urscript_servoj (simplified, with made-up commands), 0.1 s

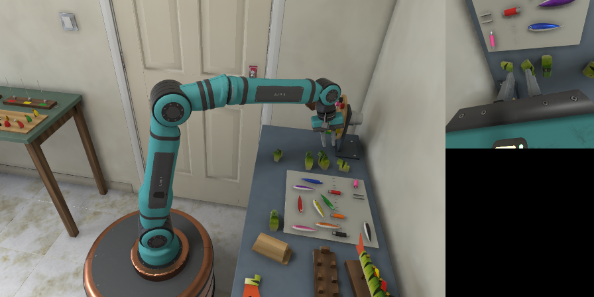R joints -28 7 91 -7 69 -68, 712 311 155, 25 0 -97, -96 -13 -25, 24. Base. Camera 518 -733 875, -18 77 -61, 97 22 0
servoj([-0.4821, 0.1234, 1.5851, -0.1276, 1.2040, -1.1833])
rq_move(199)
set_base([0.000, 0.000, 0.0000])

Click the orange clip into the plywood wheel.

servoj([-0.3631, 0.1014, 1.6547, -0.0965, 1.1711, -0.7820])
set_base([0.000, 0.000, 0.0002])
